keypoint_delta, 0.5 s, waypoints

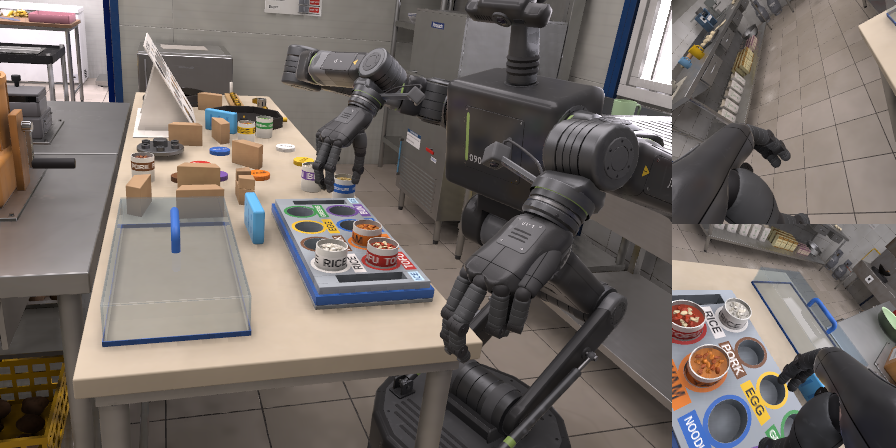R 37 335 1063, 0 100 0, -70 0 -71, 60, tips 15 9 125, 23 85 126, 6 84 126, -10 41 64, -22 40 57. L 183 333 542, 0 100 0, 79 0 61, 60, tips 16 -9 125, 24 -84 126, 7 -84 126, -10 -40 66, -21 -40 59. Base. Camera 457, 3 37 93, 100 -8 0

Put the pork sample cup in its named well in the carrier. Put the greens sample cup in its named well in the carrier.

R487498522503499503497500497t500499500i500500500m500500500r500500501l501499502 L500500499504501504497501498t500500500i500500500m500500500r500500500l500500500 B500500500
